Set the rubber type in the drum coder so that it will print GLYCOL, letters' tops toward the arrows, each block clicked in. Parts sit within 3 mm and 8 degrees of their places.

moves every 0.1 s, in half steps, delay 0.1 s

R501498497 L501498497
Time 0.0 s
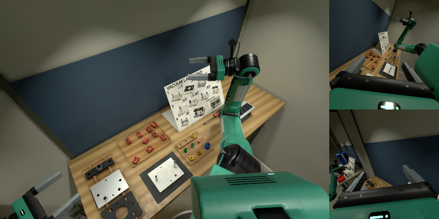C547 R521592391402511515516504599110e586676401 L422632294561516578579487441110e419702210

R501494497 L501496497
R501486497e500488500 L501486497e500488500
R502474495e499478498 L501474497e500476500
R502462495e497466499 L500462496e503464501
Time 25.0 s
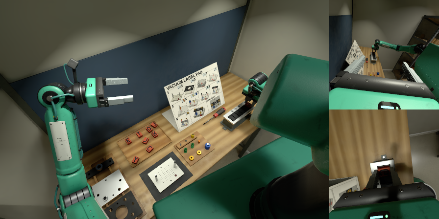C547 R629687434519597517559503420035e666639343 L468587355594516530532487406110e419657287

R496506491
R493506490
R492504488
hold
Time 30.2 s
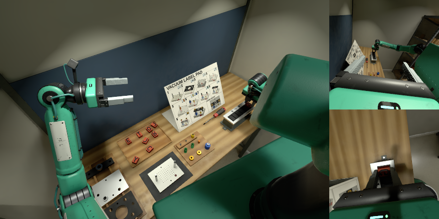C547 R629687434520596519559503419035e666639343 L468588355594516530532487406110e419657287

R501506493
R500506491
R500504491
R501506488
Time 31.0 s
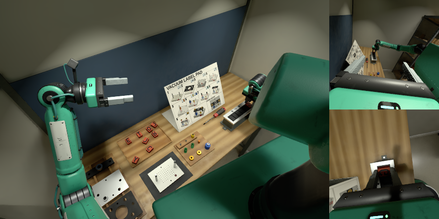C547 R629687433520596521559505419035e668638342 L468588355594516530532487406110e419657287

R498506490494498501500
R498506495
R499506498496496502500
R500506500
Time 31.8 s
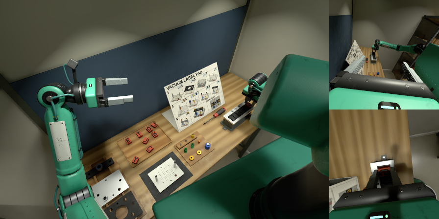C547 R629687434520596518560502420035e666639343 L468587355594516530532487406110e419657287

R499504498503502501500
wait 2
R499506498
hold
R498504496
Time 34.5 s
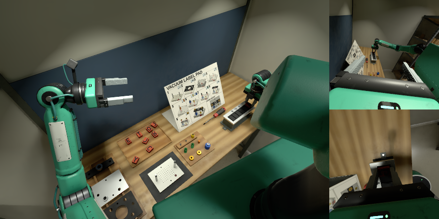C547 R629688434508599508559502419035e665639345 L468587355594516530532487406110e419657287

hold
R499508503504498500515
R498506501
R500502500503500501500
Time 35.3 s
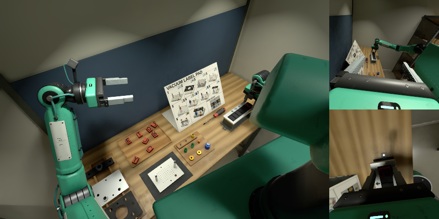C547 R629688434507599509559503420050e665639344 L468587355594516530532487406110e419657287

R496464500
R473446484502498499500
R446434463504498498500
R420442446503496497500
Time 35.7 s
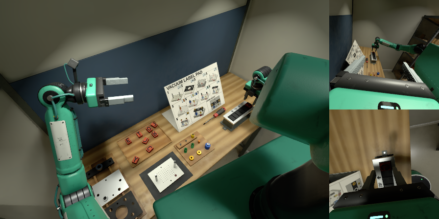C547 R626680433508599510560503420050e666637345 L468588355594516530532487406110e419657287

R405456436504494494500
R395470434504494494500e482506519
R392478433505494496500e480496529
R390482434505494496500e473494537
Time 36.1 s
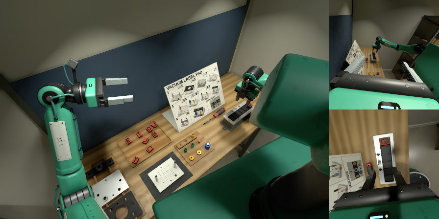C547 R606671420512598514563503423050e665637347 L468588355594516530532487406110e419657287

R389486434506492495500e464490547
R384488439506492495500e452486559
R382490440504492494500e439486570
R382492444505492496500e428484573
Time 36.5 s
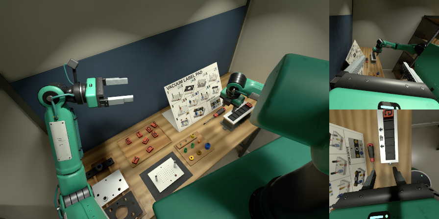C547 R582669407516597520567504426050e658634356 L468587355594516530532487406110e419657287

R382496448505492496500e416480576
R381496456506492495500e403474577
R381498460506492495500e392468576
R377500466506492495500e382458574
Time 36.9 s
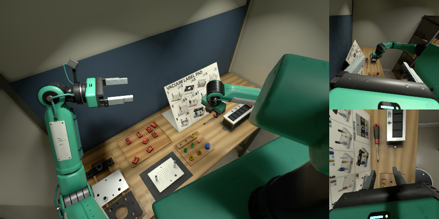C547 R557668397519595525572504430050e641630372 L468587355594516530532487406110e419657287

R376504473506494495500e369446569
R375506482506494495500e366438559
R377508490506492495500e364460540
R377510499506492495500e365486522
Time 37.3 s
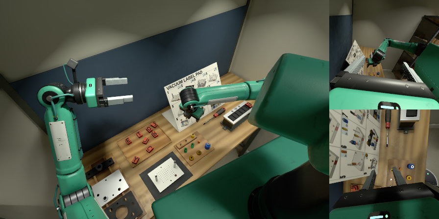C547 R530669393522592531575504434050e614619386 L468588355594516530532487406110e419657287

R374516507506492495500e364488511
R377518519507492497500e369480503
R384522529505492498500e382490492
R389530540505494498500e386504482
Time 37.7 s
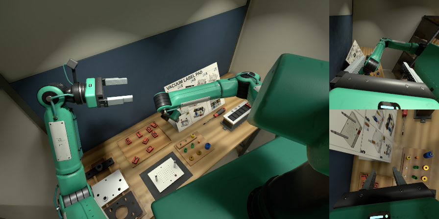C547 R504673396524590537579504439050e585615389 L468588355594516530532487406110e419657287

R392538547505494498500
R404546550506494499500
R423554548504496500500
R454554534
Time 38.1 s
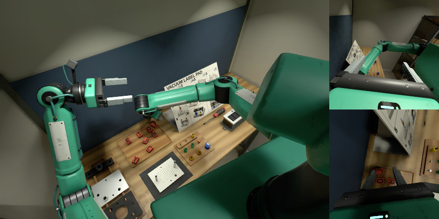C547 R482681406525588541581504441050e562616384 L468588355594516530532487406110e419657287

R482546517501498502500
R499530507
R503516503
hold
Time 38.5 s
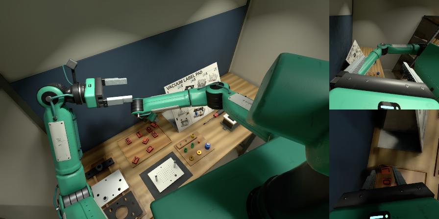C547 R477690410525588541581504442050e554621380 L468588355594516530532487406110e419657287

hold
hold
R503514501
R504530505500502500500
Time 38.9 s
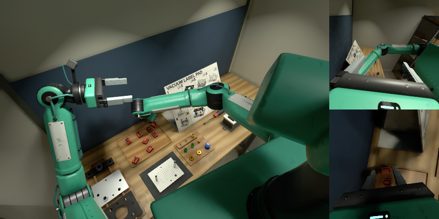C547 R477690410524588541581504442050e554621380 L468588355594516530532487406110e419657287

R502542505
R502546504500502500500
R501544502
R503536501
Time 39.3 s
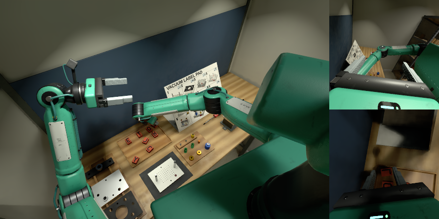C547 R477700412526588541581504441050e552625377 L468588355594516530532487406110e419657287

R502524499
R502512499
hold
R504500498
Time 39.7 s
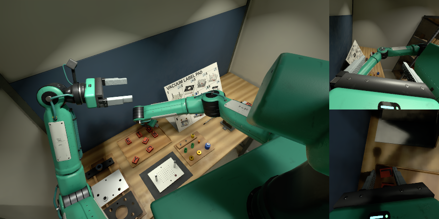C547 R477704412525588541581504441050e551628376 L468588355594516530532487406110e419657287

R502498499500500500470
hold
R501498497
hold
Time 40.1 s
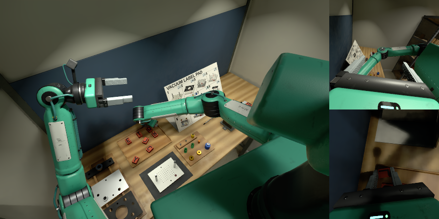C547 R477705412526588541581504441035e551628376 L468588355594516530532487406110e419657287

hold
R504498498
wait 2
R504474498
R508448494
R526424479
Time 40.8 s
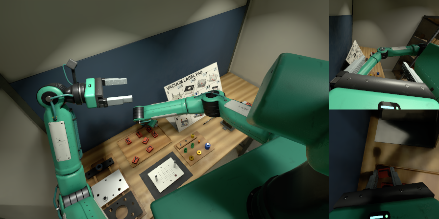C547 R477703412526588541581504441035e551628376 L468588355594516530532487406110e419657287

R550416464500502500500
R576418450500504500500
R594432442498506501500
R613442444497506499500
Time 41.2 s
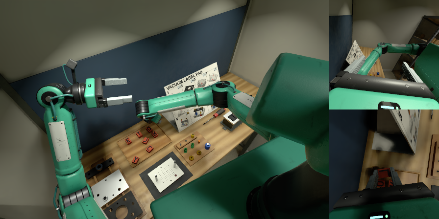C547 R486687405525588541580505440035e563620383 L468588355594516530532487406110e419657287

R623452451499508498500
R628460461499508498500e609480518
R632468471497510499500e615480511
R633472483497510499500
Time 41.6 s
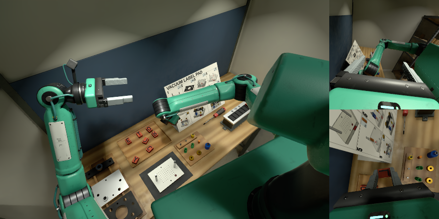C547 R510677395526588540577506437035e586616389 L468588355594516530532487406110e419657287

R635478493499510498500
R636482504499508498500
R634486514499508498500
R632490523499510498500e626476467
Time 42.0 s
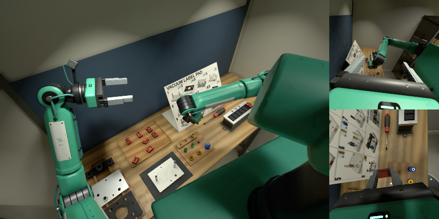C547 R538672393528588538574505432035e613613388 L468588355594516530532487406110e419657287

R629492531499510498500e624472459
R628494538498508501500e619474448
R626498544500508500500e610474443
R624502549500508500500
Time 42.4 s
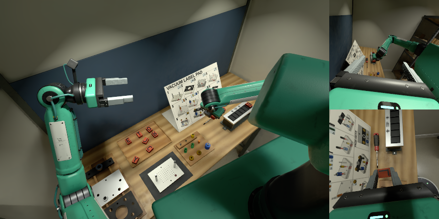C547 R566671400531589535569504428035e640607379 L468588355594516530532487406110e419657287

R622504554500508500500
R619506558500508500500
R613510560502508499500
R612514561502508499500
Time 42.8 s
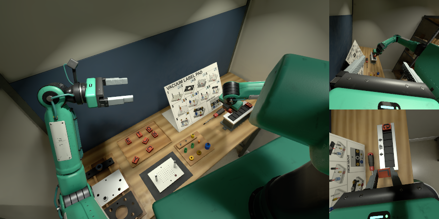C547 R592672411533589532565504424035e660603365 L468588355594516530532487406110e419657287

R611520564499508498500
R603528561500506500500e525492473
R590536553502504499500e513494485
R561538536502504499500
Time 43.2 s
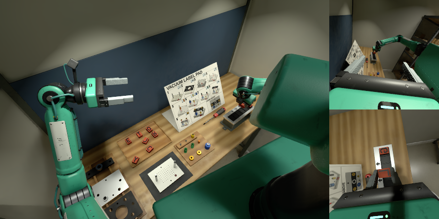C547 R615677425534589530560503420035e669601356 L468588355594516530532487406110e419657287

R530538517
R509528505
R499514498
R497502497
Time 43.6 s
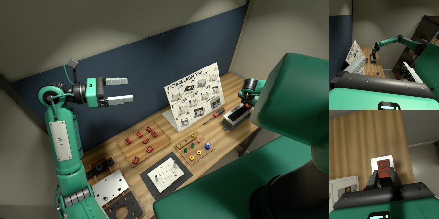C547 R625685431535589529559503419035e669602356 L468588355594516530532487406110e419657287

hold
hold
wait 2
R496496495
hold
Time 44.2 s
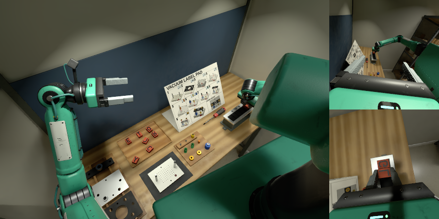C547 R624686431535589529559503419035e669602356 L468588355594516530532487406110e419657287

hold
hold
R498496495498500496500
R496496491497500493500
R495500494
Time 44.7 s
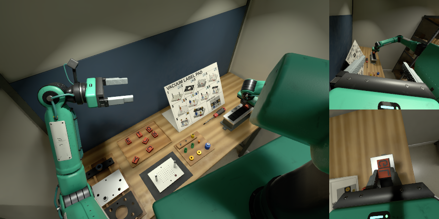C547 R624685430536589529559503419035e669602356 L468588355594516530532487406110e419657287

R498502496
hold
hold
hold
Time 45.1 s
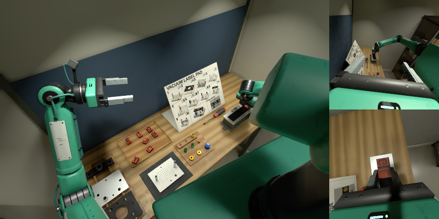C547 R623686430538588528559500419035e668603357 L468588355594516530532487406110e419657287

hold
R499500498500502500500
R500502500
R500506500
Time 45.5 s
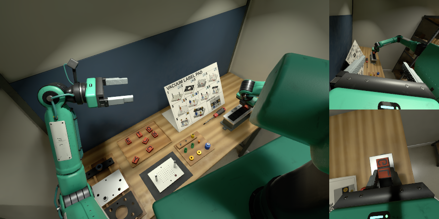C547 R624687430538588528558500419035e668603358 L468588355594516530532487406110e419657287

R499508498
R498512496
R501516497
R502512499
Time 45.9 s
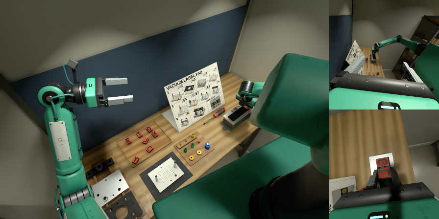C547 R623688430538588528558501419035e667604358 L468587355594516530532487406110e419657287

hold
hold
hold
R501508497497500499515
R501506497
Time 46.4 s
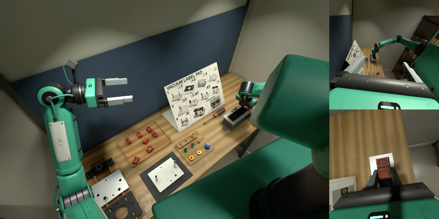C547 R623688430538588528558501419035e667604358 L468588355594516530532487406110e419657287

R502500499
R501490497
R500488496
R498488496
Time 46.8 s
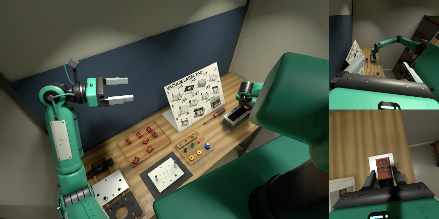C547 R624689430539588527558500419050e667604358 L468588356594516530532487406110e419657287

R497478499
R494462496500498500500
R472442486500494500500
R445430472500486500500
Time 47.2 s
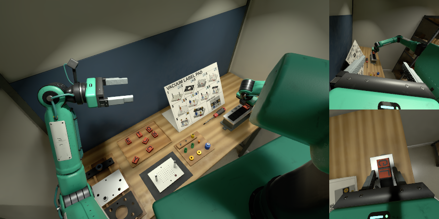C547 R623683430538588528559500419050e668602357 L468588355594516530532487406110e419657287

R415438458500474500500
R393456448500464500500
R382470444500460500500e474500530
R379476443500456500500e463496539
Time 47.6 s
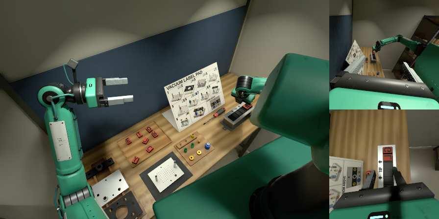C547 R607673422533588534572500430050e667602358 L468587355594516530532487406110e419657287

R379482443500454500500e457502541
R379486441498454501500e452510544
R380490439498454501500e446510546
R380492440501454502500e438512548
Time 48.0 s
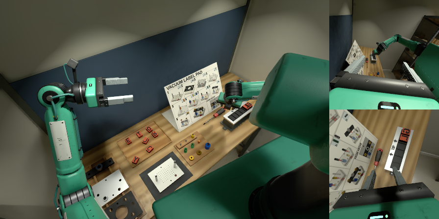C547 R581669411521588543590500457050e659602366 L468587355594516530532487406110e419656287

R379492441501454502500e428512550
R376496440498452501500e422514551
R379498441498452501500e414514548
R380500440498454501500e409510546
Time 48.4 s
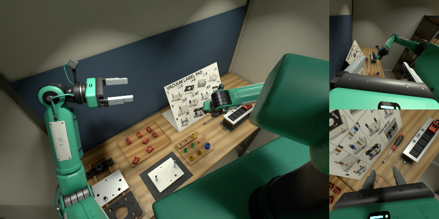C547 R555668399505588547600500491050e644604377 L468588355594516530532487406110e419657287

R380500440501454502500
R381502442501452502500
R380506440498452501500e400514531
R379508441498452501500e395510526
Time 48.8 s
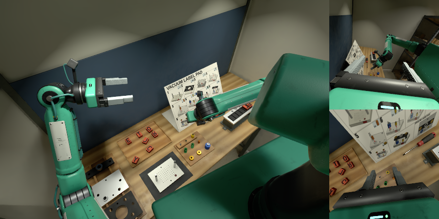C547 R530668387489588546597499525050e624607386 L468588355594516530532487406110e419657287

R378508439501452502500e395512520
R380512440501452502500e396512513
R380516440499452503500e394514504
R380518440498454501500e397512501
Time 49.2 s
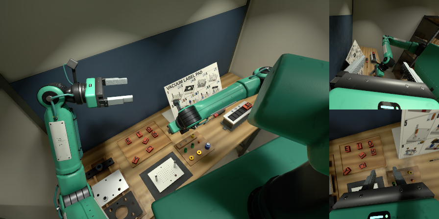C547 R503671375474588539582499557050e601609390 L468588355594516530532487406110e419657287

R381522442500454500500e396514495
R385526445501456502500e403514489
R386534444499458503500e404518482
R392542446499460503500
